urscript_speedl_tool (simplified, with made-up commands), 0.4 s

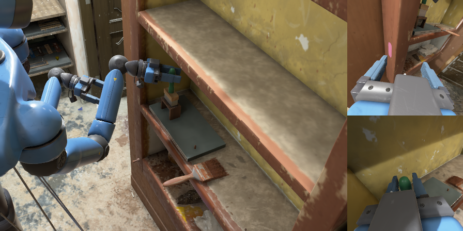R 49 858 1144, 99 17 0, 0 0 -100, 39. L -264 1073 1271, 94 24 -23, -24 0 -97, 94. Base. Camera 2235, 3 68 73, 100 -4 0

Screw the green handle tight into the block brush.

right: speedl(in_tool([-0.003, -0.030, -0.005, 1.36, -0.02, -0.25]), a=5)
right: rq_move(149)
left: speedl(in_tool([0.000, 0.000, 0.000, 0.00, 0.00, 0.00]), a=5)
left: rq_move(0)
set_base([0.000, 0.000, 0.000])
